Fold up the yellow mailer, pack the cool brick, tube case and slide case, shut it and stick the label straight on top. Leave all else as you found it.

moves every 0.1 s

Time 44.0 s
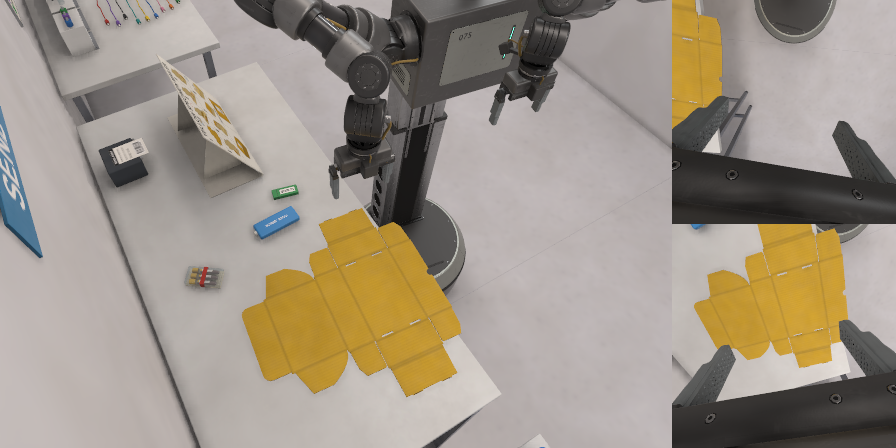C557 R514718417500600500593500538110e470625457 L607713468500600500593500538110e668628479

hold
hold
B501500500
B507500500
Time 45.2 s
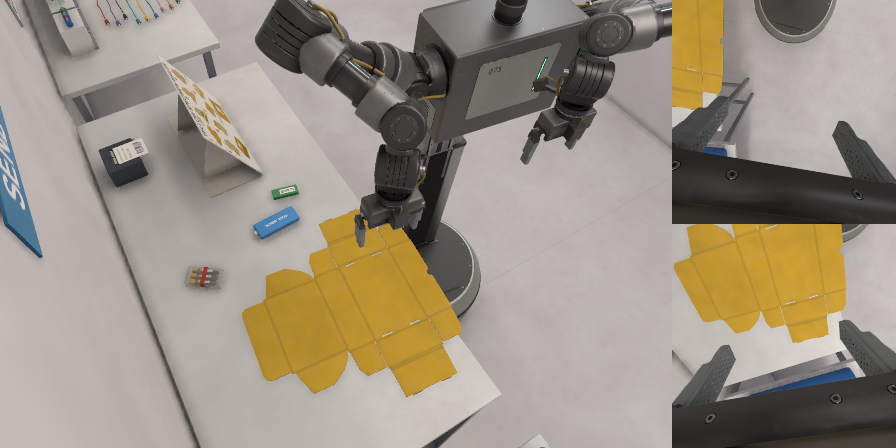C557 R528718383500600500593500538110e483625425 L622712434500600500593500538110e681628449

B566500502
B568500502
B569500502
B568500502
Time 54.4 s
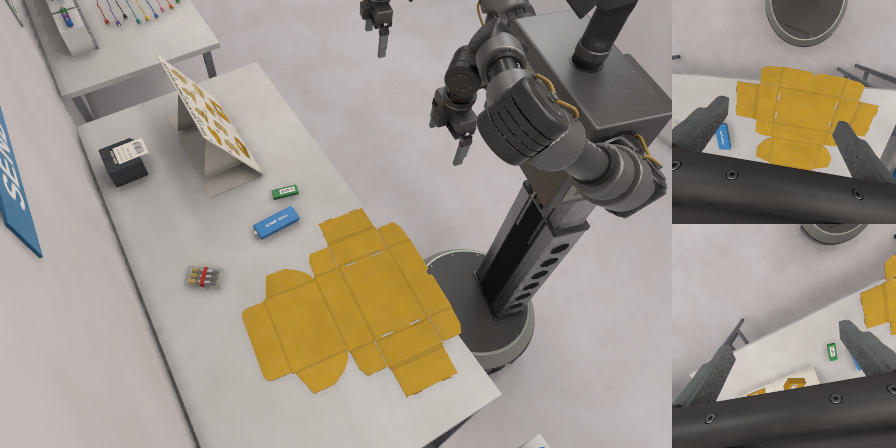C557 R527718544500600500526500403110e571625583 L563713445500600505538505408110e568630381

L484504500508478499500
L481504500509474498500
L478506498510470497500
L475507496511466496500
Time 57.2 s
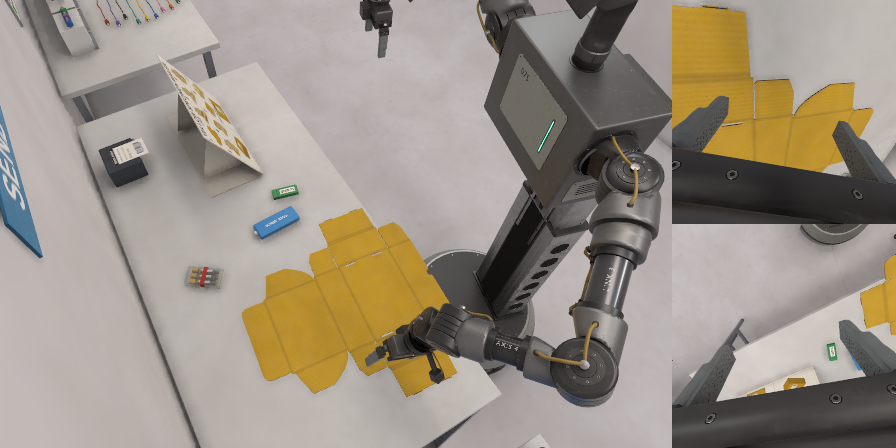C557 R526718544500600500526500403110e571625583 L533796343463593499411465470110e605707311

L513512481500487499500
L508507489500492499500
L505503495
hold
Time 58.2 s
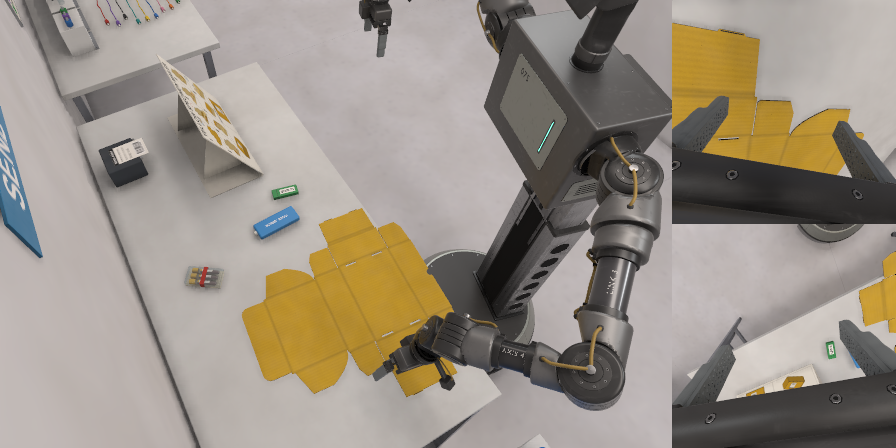C557 R525719545499600497525498403110e572627585 L536799339465593496414466462110e609709310

R489509517492502505500e512522525
R486513520490502506500e515529530
R484518522488502507500e516538534
R483524521487501508500e516547536
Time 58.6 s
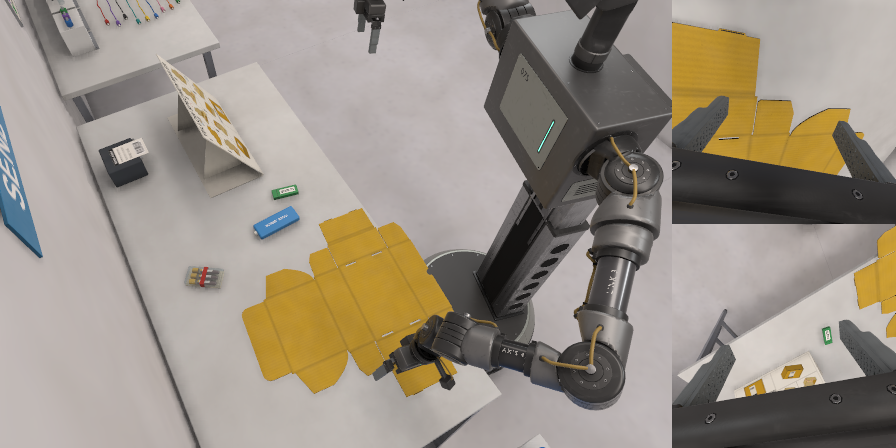C557 R520724553491598484523486404110e578639597 L536799339465593496414466462110e609709310

R482532518487500509500
R482539513488499509500
R481545506488498508500e503566524
R481550497489496507500e497570518
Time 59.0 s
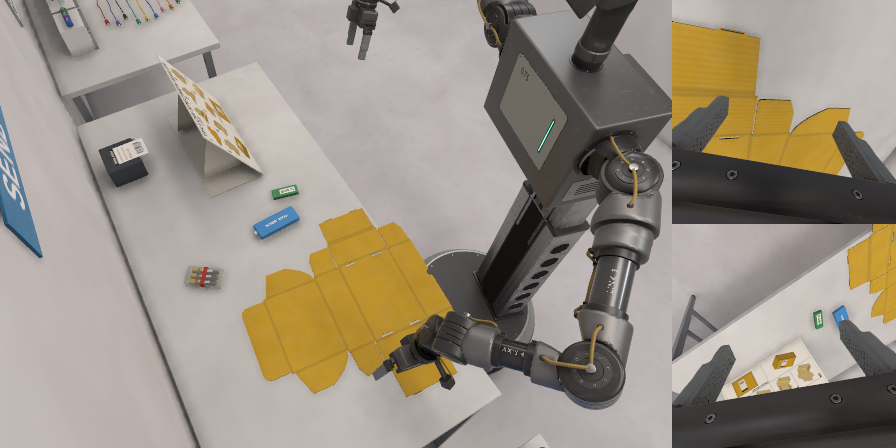C557 R512739558480592465527471408110e581664610 L536799339465593496414466462110e609709310

R481552486490495507500e492570511
R481551477492494506500e486566502
R482548469493492506500e481559496
R484545465495491505500e479555490
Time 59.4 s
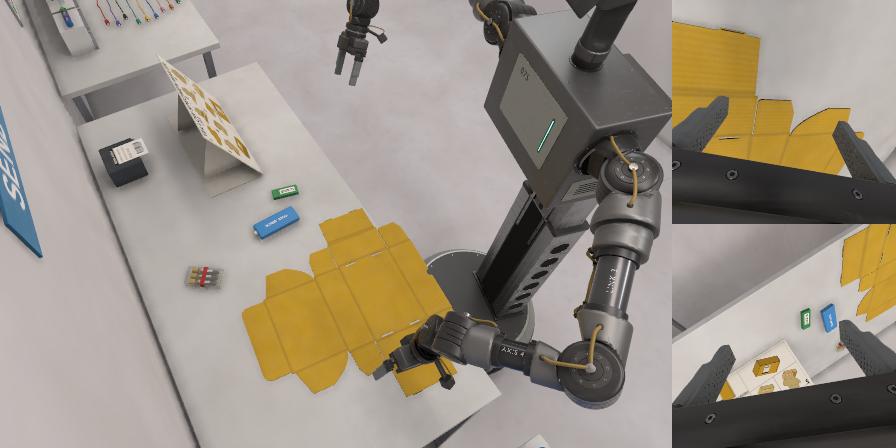C557 R505760550477584452538462416110e576691611 L537799339465593496414466462110e609709310

R485537462496491506500e478545487
R488531465498491505500e480536486
R491524469499493504500e483527487
R494517476499494503500e486520489
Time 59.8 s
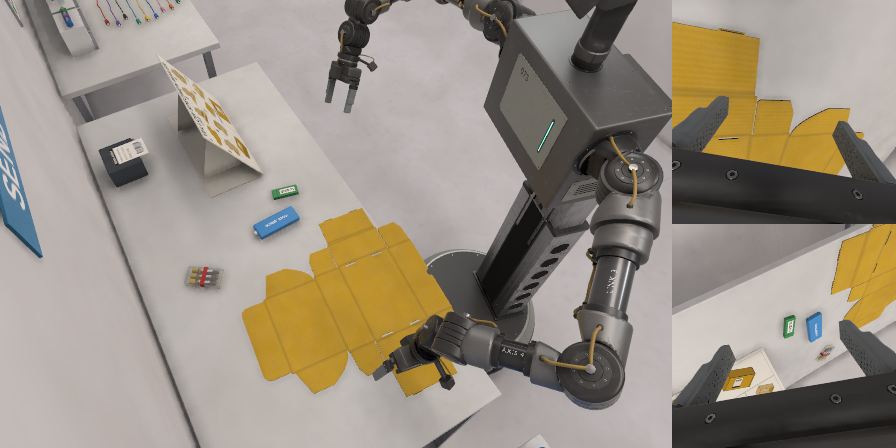C557 R500774536478581445551462423110e567708606 L536799339465593496414466462110e609709310

R497510484499496502500e492512493
R499504492e495505496
hold
hold
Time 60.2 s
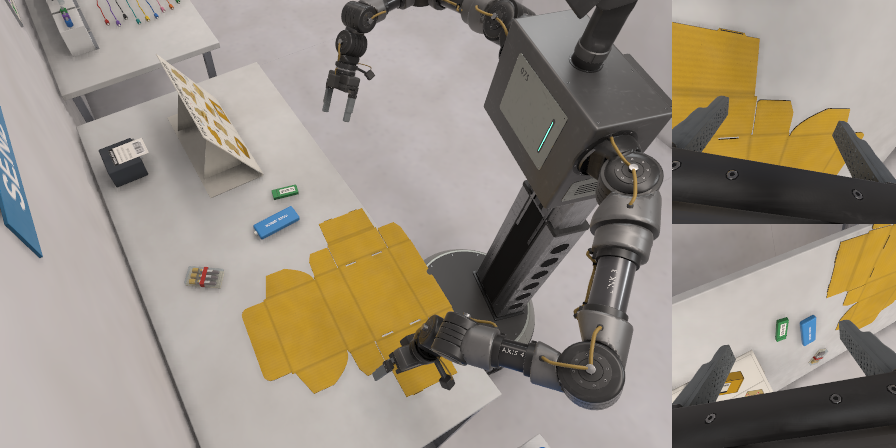C557 R499776531478580444554462425110e565711604 L536799339465593496414466462110e609709310

hold
hold
R495501480484493501460
R490502460468487504500
R485506446462483507500
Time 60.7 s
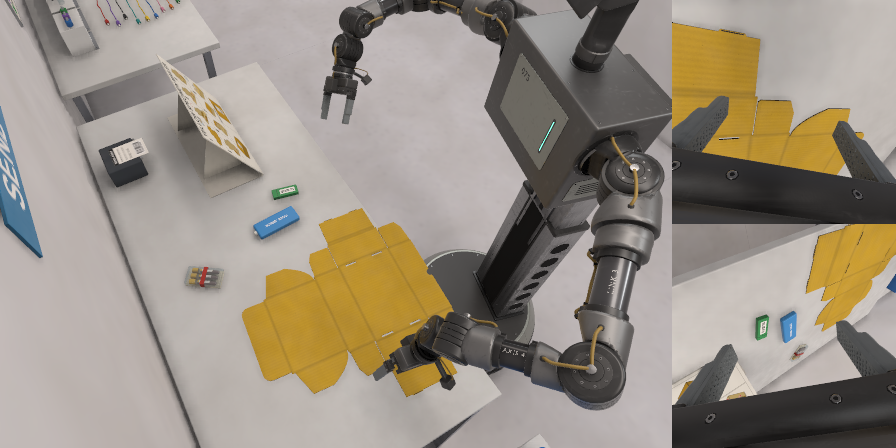C557 R497777523483566426561449440097e564716601 L537799339465593496414466462110e609709310

R481507443466484510500
R480510441474486511500
R479513442482488511500
R478515443490489510500
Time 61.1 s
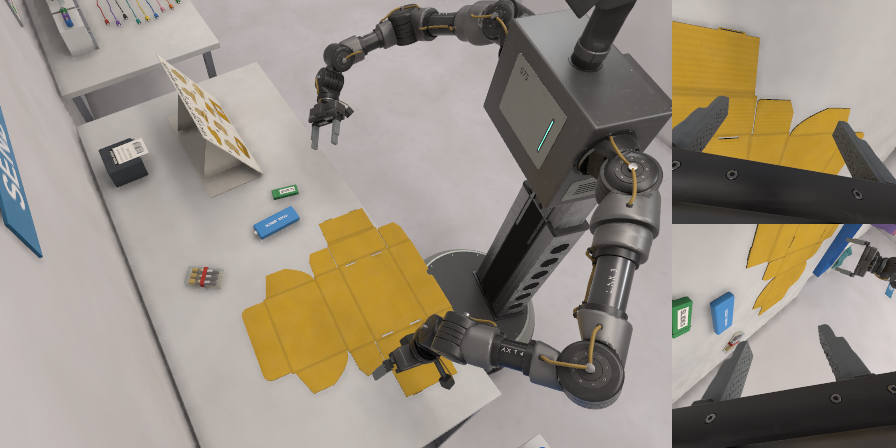C557 R490780503493533406576441474070e552734583 L536799339465593496414466462110e608709310

R477517445496489510500
R478519447502489511500
R478522447507489512500
R480523447513488514500
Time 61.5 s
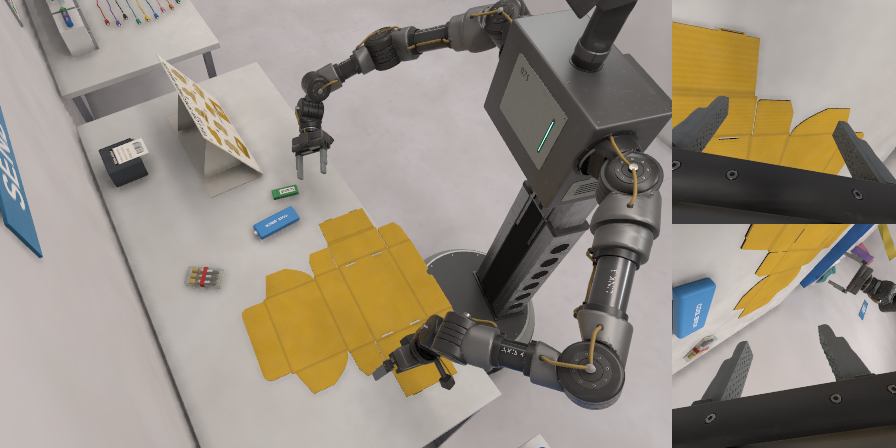C557 R481788480505528404587452490070e533735557 L536799339465593496414466462110e608709310

R484523448519486517500
R491521450525485523500
R499519454529484527500
R507514463531484530500
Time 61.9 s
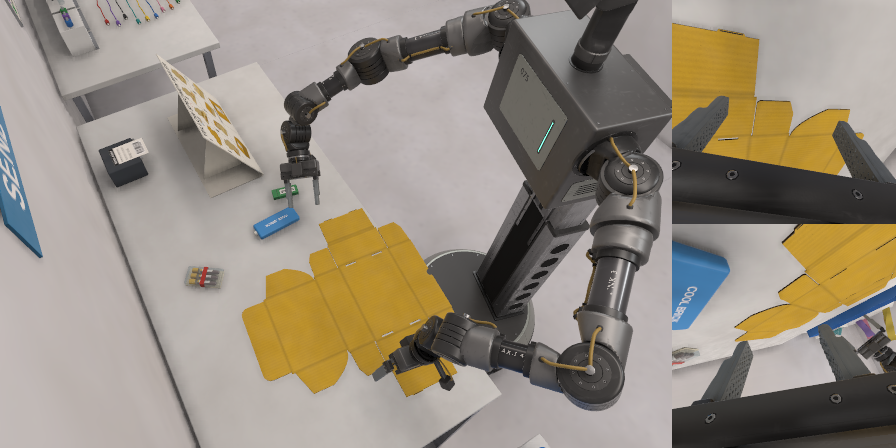C557 R476798457511561421599485502070e522726535 L536799339465593496414466462110e608709310

R512509471531485531500e488477487
R517505480531487530500
R520501485530488528500
R521498490529490526500
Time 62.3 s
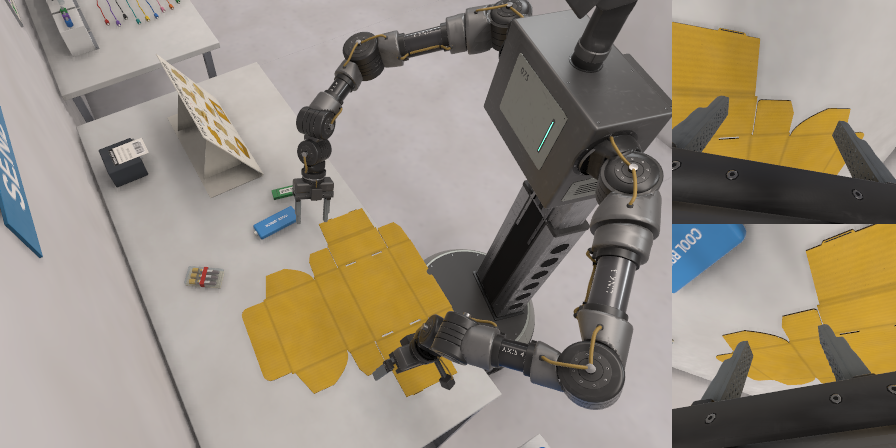C557 R482800448495587451596518522070e518717528 L536799339465593496414466462110e609709310

R520496495527492523500
R512496498517495514500
R504498500507498506500
hold
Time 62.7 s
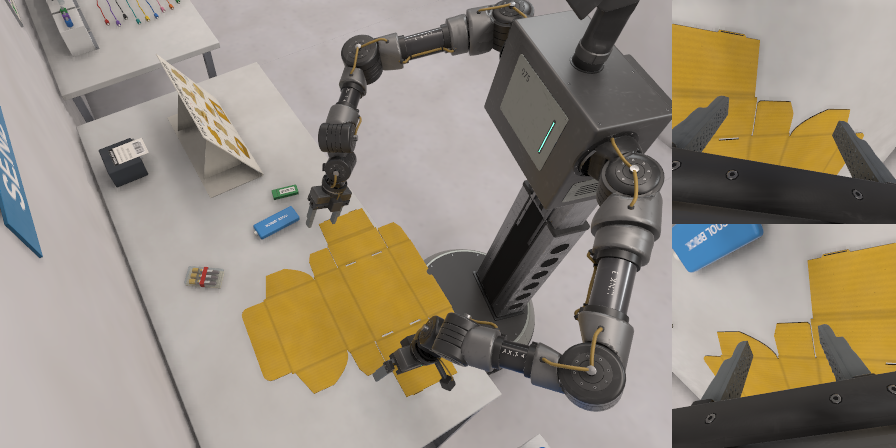C557 R488799445473593476585534539070e517713519 L537799338465593496414466462110e608709310

hold
hold
hold
hold
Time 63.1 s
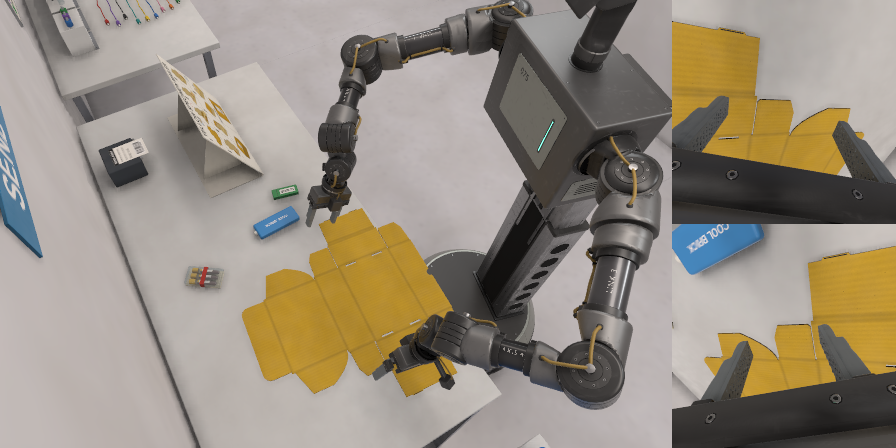C557 R488799446473593477585534539070e517713519 L536799339465593496414466462110e608709310

R501500499
hold
hold
hold
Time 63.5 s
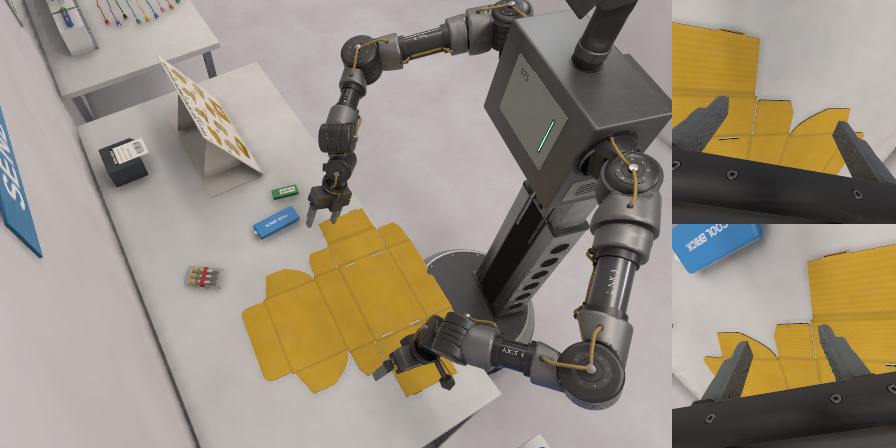C557 R488799445473594477586534539070e517713519 L536799339465593496414466462110e609709310

hold
R521503498497499499495 L500505524504500498470
R542507496494498499500 L501511548508500496500e477508512
R552509496493498499500 L501513561510501494500
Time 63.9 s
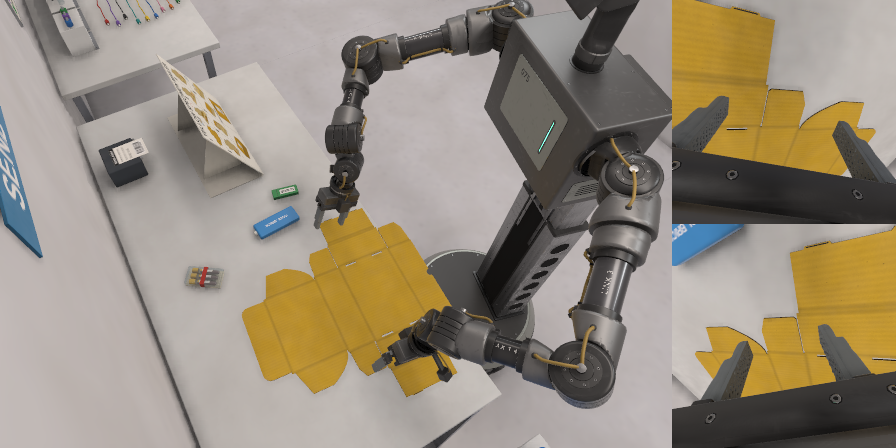C557 R497800444474593473585535539069e517716522 L537801348467594501413470460110e604711312

R552509496493498500500e506516513 L500511561510502494500
R553509494493497499500e507517511 L501512562511502494500
R553509493493497499500e508519509 L501513560511501495500
R553510494493497499500e509522508 L502514559511501495500
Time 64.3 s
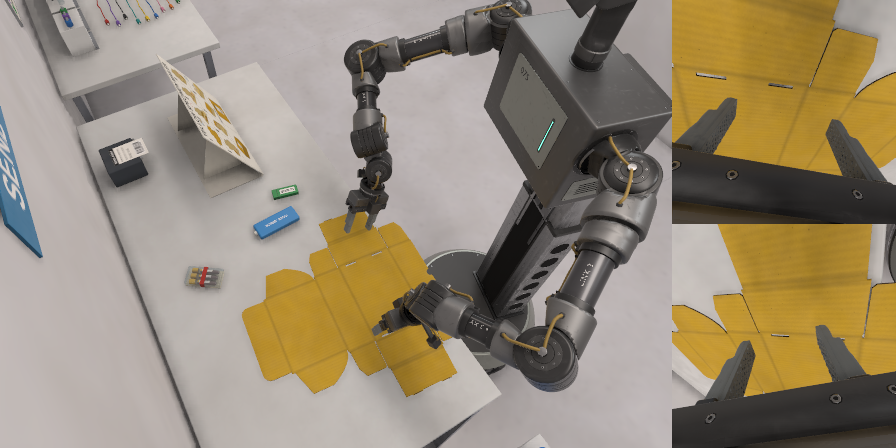C557 R518804442476590463584538538065e520723527 L537806373475596515411483458087e593717320

R553509494493497499500 L501512560511501495500
R552509495493497499500 L502512560511501494500
R552509495493497499500 L501514557510501495500
R553509495493497499500 L501522542507501496500
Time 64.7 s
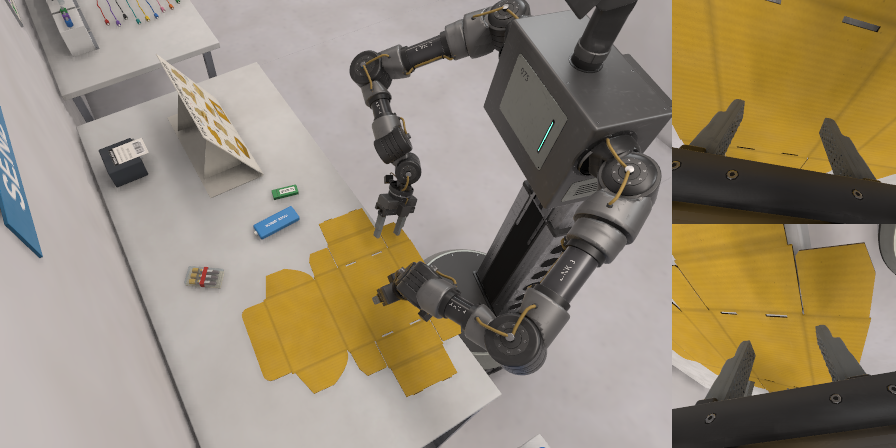C557 R540808440479586454583541538065e525734530 L537812397483594530409497458080e585725330

R551510494493497500500e519530507 L501528525504501498500
R540517493494498500500 L501524509
R525524492495498500500 L501514502501500500500
R506529492 L500508500
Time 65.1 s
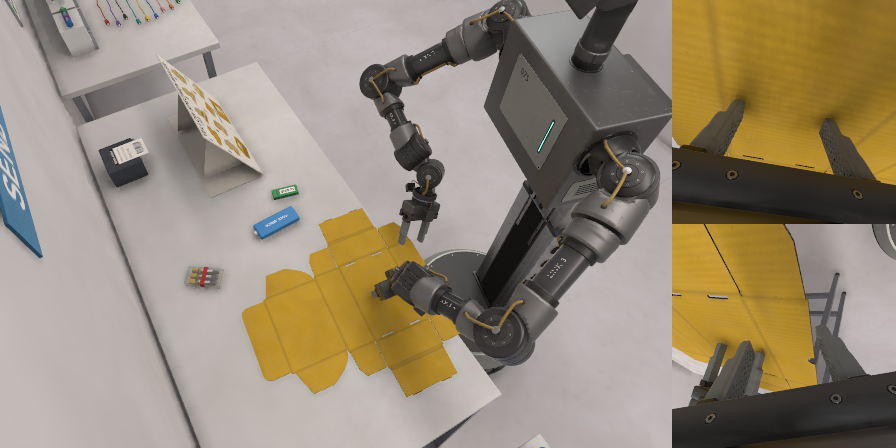C557 R556815438481582446582543537065e533746532 L537821404485593534409500458080e583732336

R492528493 L500508500
R489518495 L500509500
R494508498
hold
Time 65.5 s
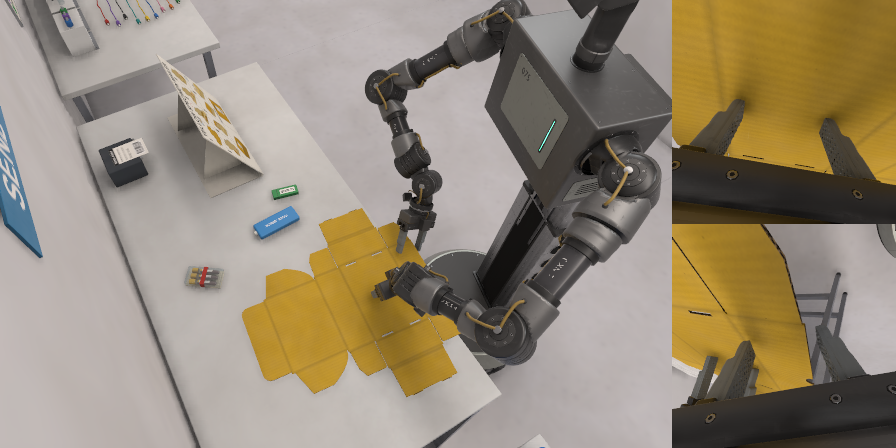C557 R554822436481581445582544537065e536749532 L537821404484593534409500458080e584732336

hold
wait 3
R497501500
R496501500
hold
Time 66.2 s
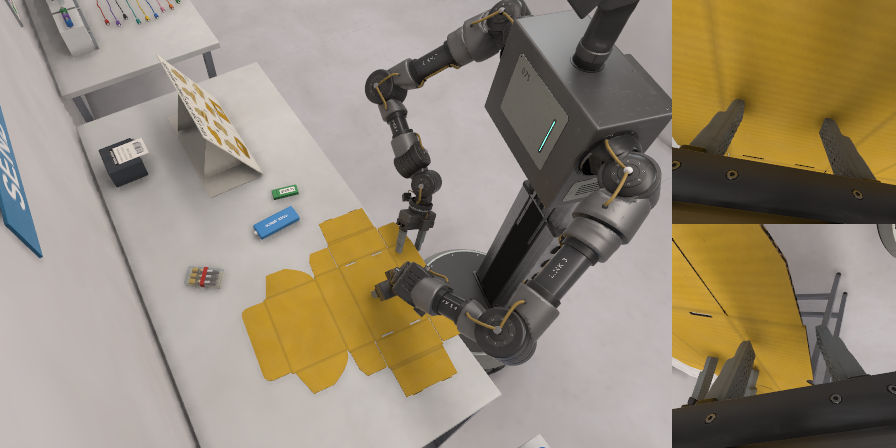C557 R554823436481581445582544537065e536749532 L537821404484593534409500458080e584732336

hold
hold
R493498497
R488495495500500499500e493491494
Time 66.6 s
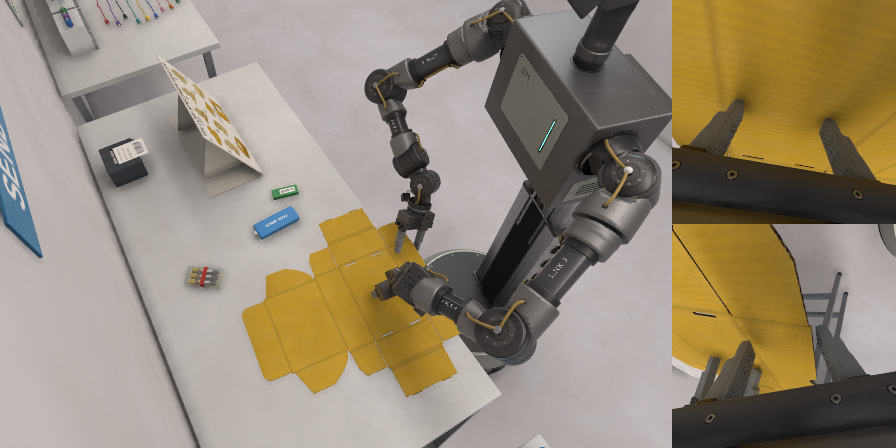C557 R552822435481581445582544537065e536749532 L537821404484593534409500458080e584732336

R488488495501500498500
R490480495501500497500
R486474493502501495500
R483474491504501491500
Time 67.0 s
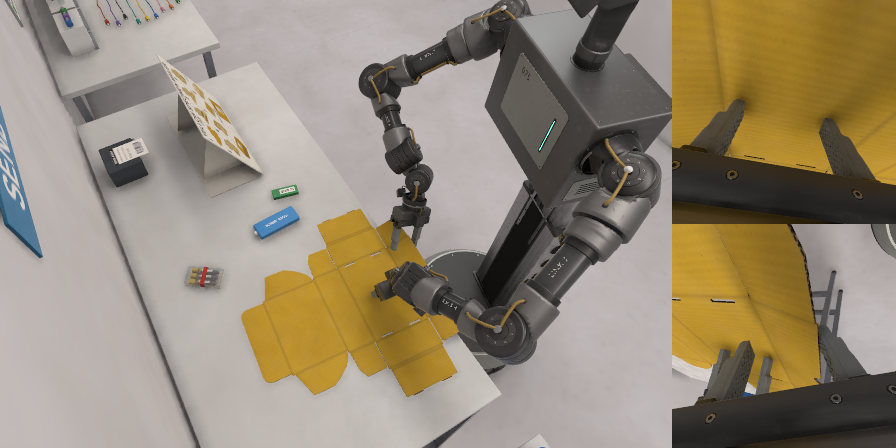C557 R549814434487584448584538539066e531743529 L537821404484593534409500458079e584732336

R478478488507501488500
R473485487510502485500
R470493486512502484500e484470462
R471501488514502485464
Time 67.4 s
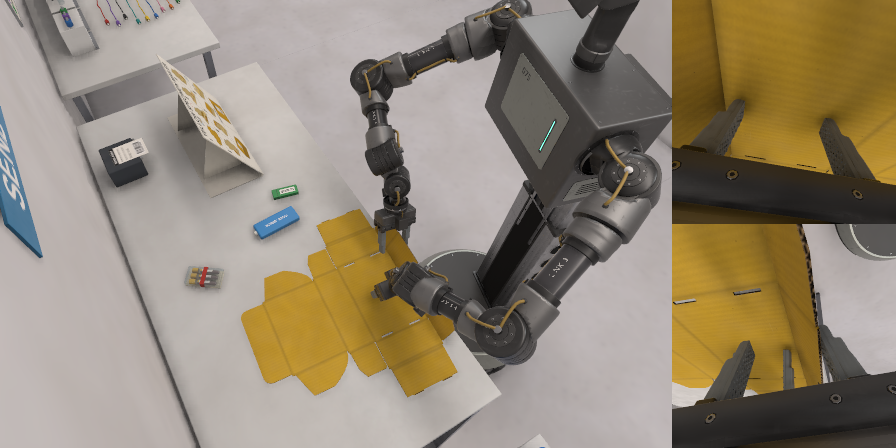C557 R540809430504592460590514541066e524731518 L537821404484593534409500458080e583732336

R483511490514502489500
R498519492512502494500
R511520496509501498500
R516517499506500500460
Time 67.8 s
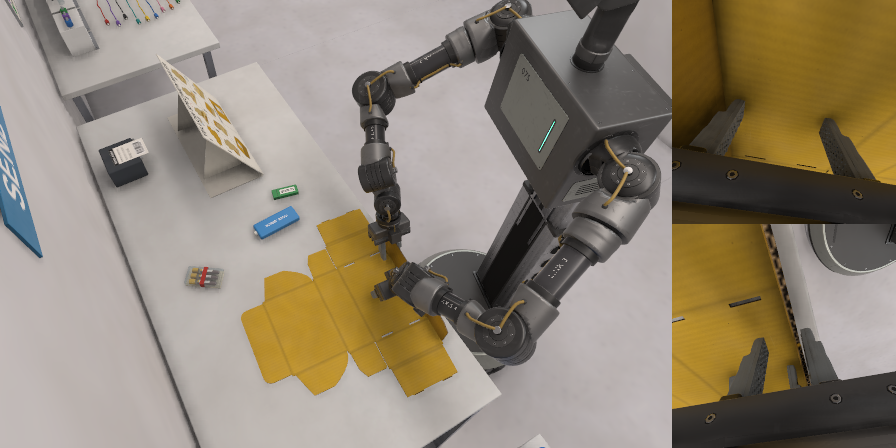C557 R541815427511596475591500541028e525729503 L537821404484593534409500458080e583732336

R511510501503500500464
R504505500
hold
hold
hold
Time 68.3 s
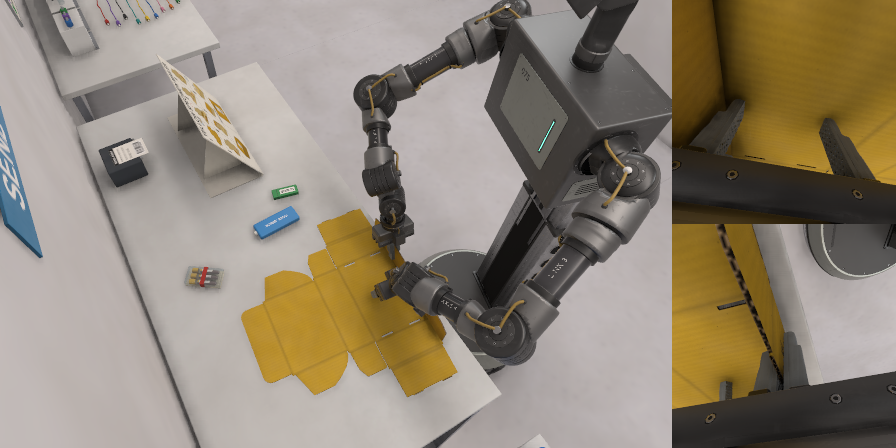C557 R543816427510596476591501542003e526730501 L537821404484593534409500458080e584732336

R501502500501501499500
hold
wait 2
L512500482501500501465e515494483
L522491464503500501500
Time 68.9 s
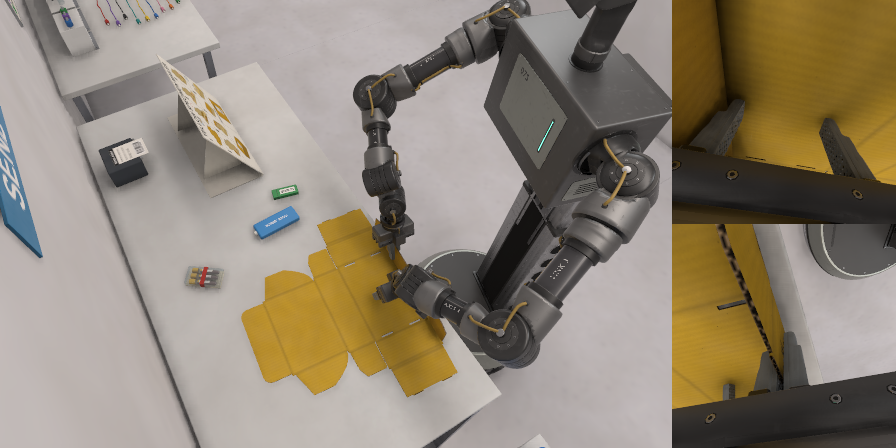C557 R543816428511596476591500541003e526730501 L540820400484592535409500458080e585732334

L528483451504501502500
L528480452505501502500
L527485451504500502500
L525491450
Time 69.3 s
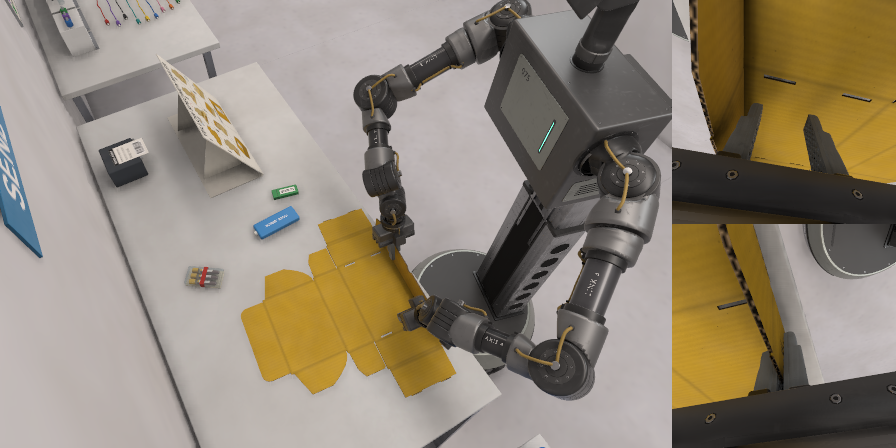C557 R543816427511596476591500541003e526730502 L551813380481590540409500458045e604724317

L524497450502500500500
L525499448502500500500e538482480
L527500450502500501500e537480482
L528499456e535484486
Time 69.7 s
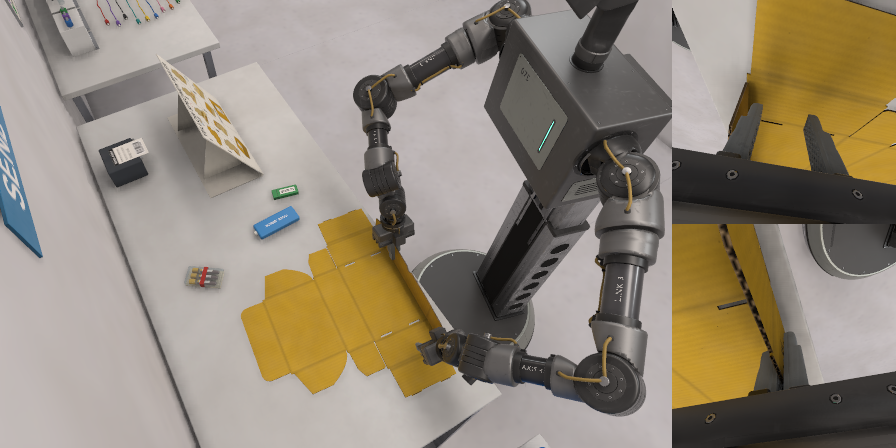C557 R543816427511596476591500541003e526730501 L560813361481589542409500458045e620716309

L528500486e526493492
L523500516
L504500530
L483500526
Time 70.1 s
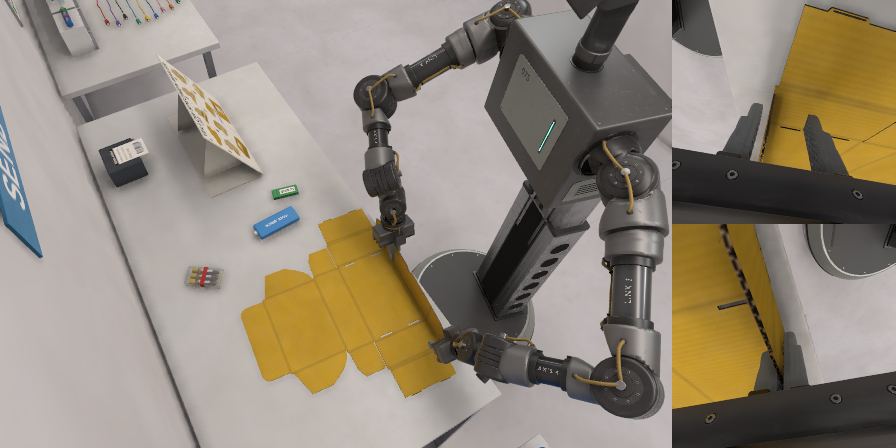C557 R543816427510597476591500541003e526730501 L567812364480588542409500458045e626716307

L466500513501501500500
L457499502500502500500
L455498505500504500500
L457498516500507500500
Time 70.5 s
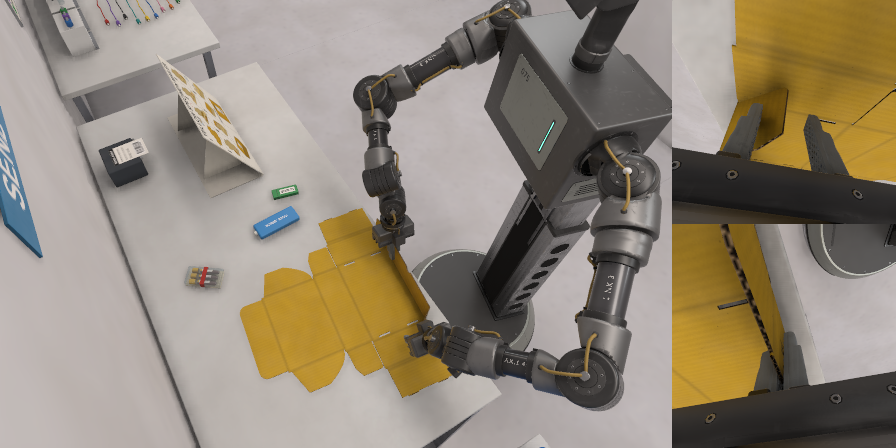C557 R543816427510597476592500540003e526731501 L553812366482588543408500461045e613719311

L465499528500509500500
L473500537500510500500e459504522
L486500544500510500500
L498500546500510500500
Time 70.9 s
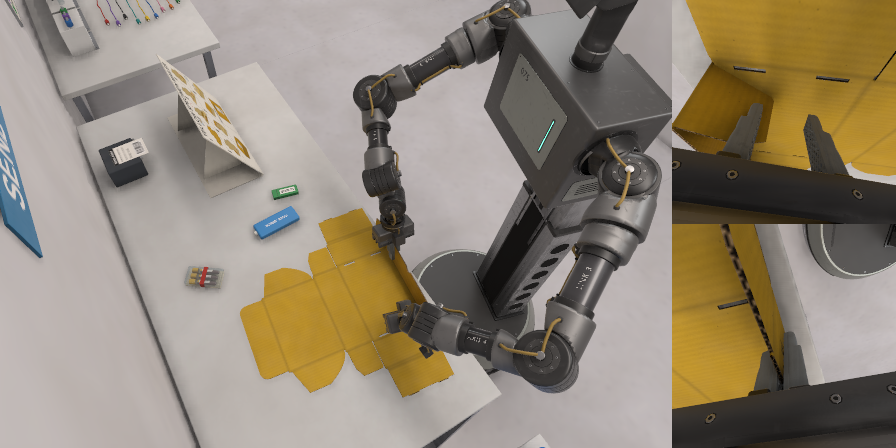C557 R543816427510597476592500540003e526730501 L541812382489588546403500476045e596721320

L510501541500508500500
L515501533500506500500
L512501519
L505501507500501500500
